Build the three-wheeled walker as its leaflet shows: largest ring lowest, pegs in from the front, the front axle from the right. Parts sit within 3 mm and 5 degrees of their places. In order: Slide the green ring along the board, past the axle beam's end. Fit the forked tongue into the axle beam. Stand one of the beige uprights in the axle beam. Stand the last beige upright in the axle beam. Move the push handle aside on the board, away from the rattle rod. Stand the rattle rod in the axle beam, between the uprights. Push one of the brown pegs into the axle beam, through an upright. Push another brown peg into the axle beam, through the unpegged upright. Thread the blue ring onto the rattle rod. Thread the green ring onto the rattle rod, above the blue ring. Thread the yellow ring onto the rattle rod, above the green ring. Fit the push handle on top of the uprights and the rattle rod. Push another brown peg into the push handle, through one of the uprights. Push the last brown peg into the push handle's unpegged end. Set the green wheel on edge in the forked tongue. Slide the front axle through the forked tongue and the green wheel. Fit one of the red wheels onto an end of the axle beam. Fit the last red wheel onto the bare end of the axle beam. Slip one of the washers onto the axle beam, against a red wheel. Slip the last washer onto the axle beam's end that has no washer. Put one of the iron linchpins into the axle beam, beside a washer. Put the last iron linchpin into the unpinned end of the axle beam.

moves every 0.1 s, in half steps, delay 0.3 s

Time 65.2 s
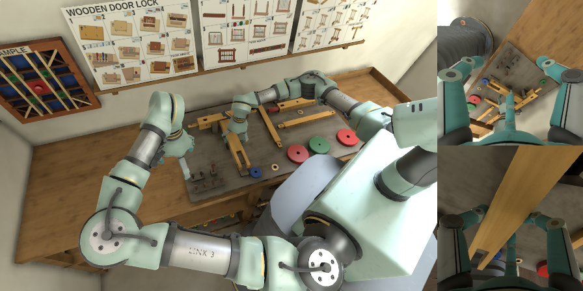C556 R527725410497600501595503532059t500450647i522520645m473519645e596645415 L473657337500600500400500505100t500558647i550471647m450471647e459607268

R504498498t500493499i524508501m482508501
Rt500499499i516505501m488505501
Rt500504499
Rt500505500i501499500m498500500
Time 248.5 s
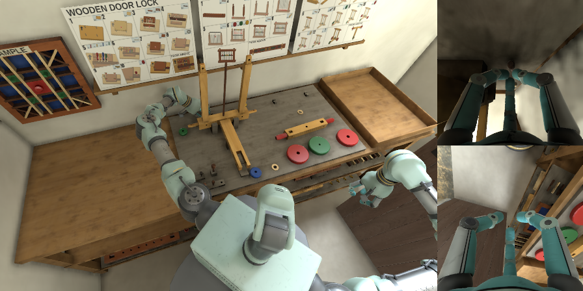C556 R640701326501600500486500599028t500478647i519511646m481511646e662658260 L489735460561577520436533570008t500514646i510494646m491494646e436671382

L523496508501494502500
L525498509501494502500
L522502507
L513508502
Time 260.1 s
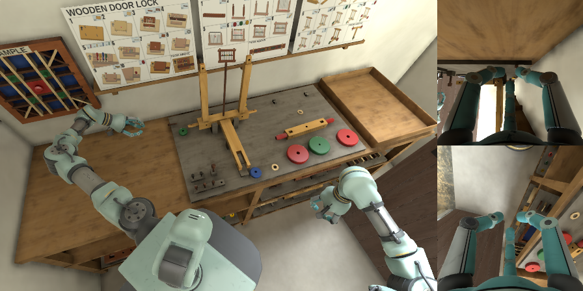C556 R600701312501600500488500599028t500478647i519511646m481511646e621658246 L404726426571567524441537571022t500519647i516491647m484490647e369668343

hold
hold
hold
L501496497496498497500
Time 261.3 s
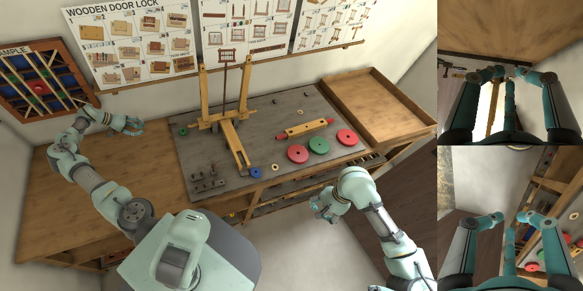C556 R600701312501600500488500599028t500478647i519511646m481511646e621658246 L405726426573565519438552559022t500519647i516491647m484490647e372669347

L516500501458478484500
L516498501458478484500
L516500501458478484500
L517500502459476483500
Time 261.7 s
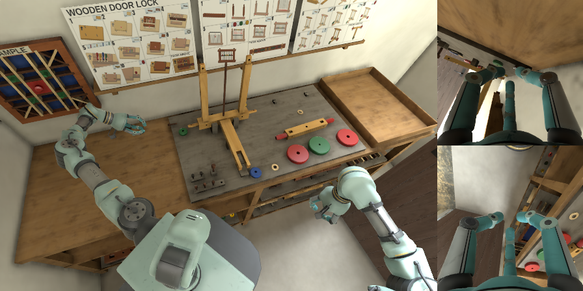C556 R600701312501600500487500599028t500478647i519511646m481511646e621658246 L408727426578561514439570537022t500519647i516491647m484490647e376670352

L517502502459476483500
L519502501458476484500
L519502501458476484500
L519504501458476484500
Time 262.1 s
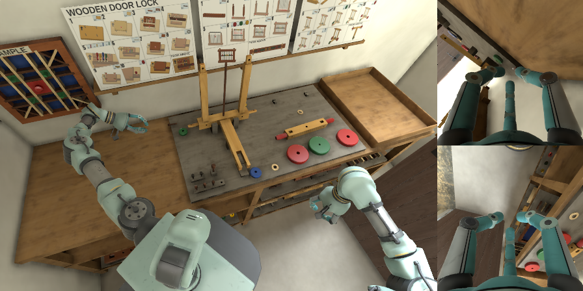C556 R600701312501600500487500599028t500478647i519511646m481511646e621658246 L410727427582556510443581511022t500519647i516491647m484490647e380672356

L520504503458476484500
L518506504459476486500
L521506505459476486500
L521506505459474486500
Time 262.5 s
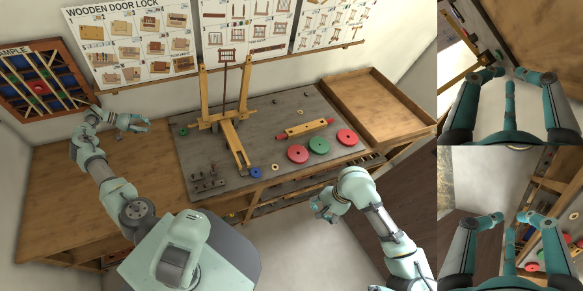C556 R600701312501600500487500599028t500478647i519511646m481511646e621658246 L413728428586551508451585484022t500519647i516491647m484490647e383674359

L523508506460474485500
L523508508460474485500
L523510510460474485500
L524512515459472487500
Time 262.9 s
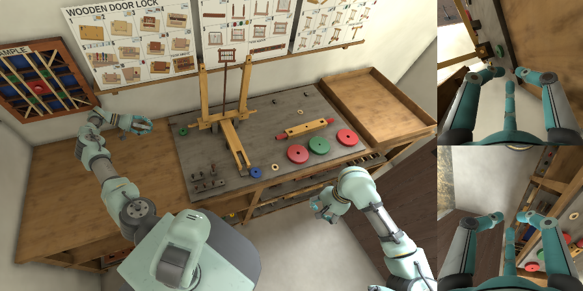C556 R600701312501600500487500599028t500478647i519511646m481511646e621658246 L416729429588546509461582458022t500519647i516491647m484490647e385676361

L525514516459472487500
L525514518461470487500
L527516522463470486500
L531518529463468486500
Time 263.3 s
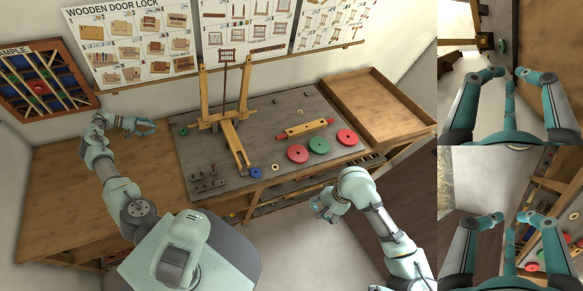C556 R600701312501600500487500599028t500478647i519511646m481511646e621658246 L420731431590541512476573436022t500519647i516491647m484490647e387679362

L533520532464468487500
L529518534469470489500
L525516530477476492500
L517510518486484494500
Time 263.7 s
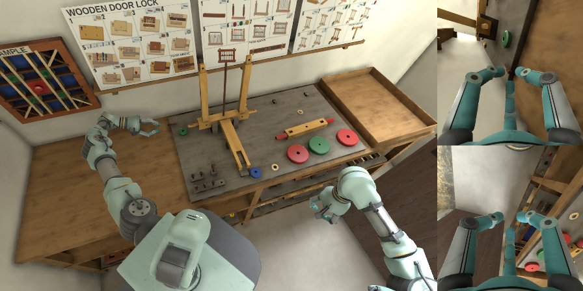C556 R600701311501600500488500599028t500478647i519511646m481511646e621658246 L425735436591538519493558419022t500519647i516491647m484490647e389681364

hold
hold
hold
hold
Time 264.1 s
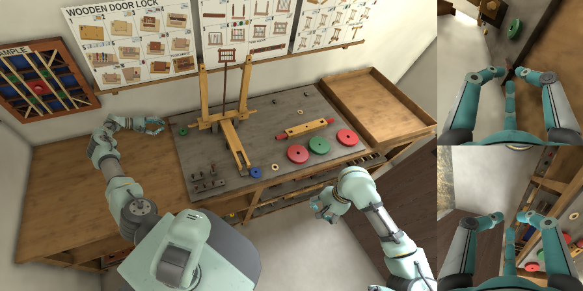C556 R600701312501600500487500599028t500478647i519511646m481511646e621658246 L428738441590536526506547412022t500519647i516491647m484490647e392683365

L508500498
L516502501
L526506502
L529508503
L526506502
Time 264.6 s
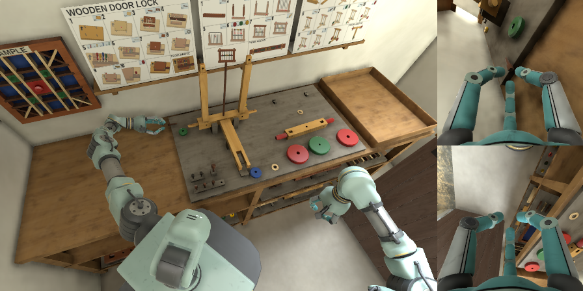C556 R600701312501600500487500599028t500478647i519511646m481511646e621658246 L429738441589536526507546412022t500519647i516491647m484490647e392683365

L520504503503500501500
L514502501
L513500500e515500512
Le513498511
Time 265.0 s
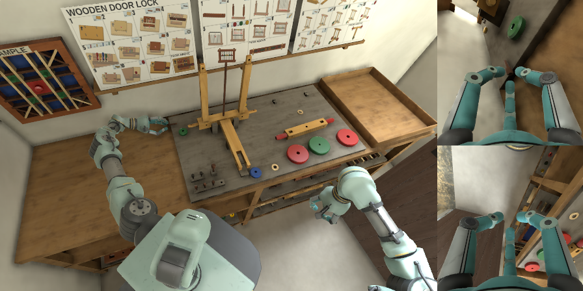C556 R600701312501600500488500599028t500478647i519511646m481511646e621658246 L433740442589536526507546412022t500519647i516491647m484490647e393684366

hold
hold
L501496497500500500500
hold
